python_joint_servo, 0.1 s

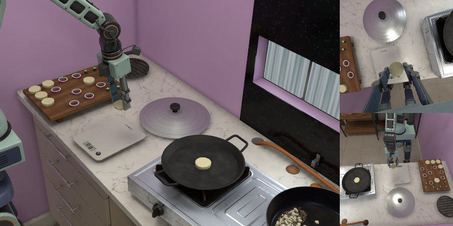R joints 18 15 7 120 2 38 -19, 457 -72 213, 14 3 -99, 11 -99 -1, 48. Torso joints 445. Base. Camera -231 -1235 1101, 50 65 -57, 80 -60 2
arm.servo_j([0.318, 0.254, 0.130, 2.091, 0.031, 0.671, -0.326])
arm.gripper.move(0.048)
torso.move(0.445)
base.move(0.000, 0.000, 0.000)

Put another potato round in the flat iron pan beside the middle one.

arm.servo_j([0.354, 0.317, 0.073, 1.994, 0.020, 0.696, -0.280])
arm.gripper.move(0.047)
